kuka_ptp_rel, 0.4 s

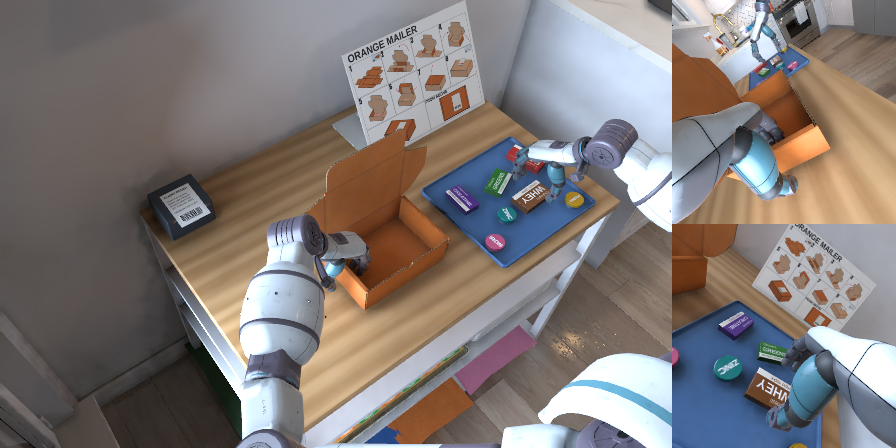R joints 13 43 4 114 37 -70 13, 595 -440 859, 1 -1 -100, 100 3 1, 78, tips 21 9 153, 30 107 155, 6 107 154. L joints 65 39 -60 90 86 -65 -52, 675 102 839, 1 1 -100, -4 100 1, 53, tips 21 -21 153, 30 -95 155, 6 -95 154. Torso joints 518. Base. Camera 102 578 1996, 48 -38 -79, -61 -80 1

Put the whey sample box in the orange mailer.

R: PTP_REL {A1 -0.84, A2 -0.83, A3 -0.53, A4 -0.89, A5 -1.01, A6 1.67, A7 -0.41}
R: GRIP(69.1)
R: SET_thumb({thumb_x -0.1, thumb_y 4.8, thumb_z -0.1})
R: SET_index({index_x -0.5, index_y -3.5, index_z 0.0})
R: SET_middle({middle_x -0.3, middle_y -5.6, middle_z -0.4})
L: PTP_REL {A1 0.05, A2 0.01, A3 0.02, A4 0.03, A5 0.02, A6 -0.05, A7 0.03}
L: GRIP(55.0)
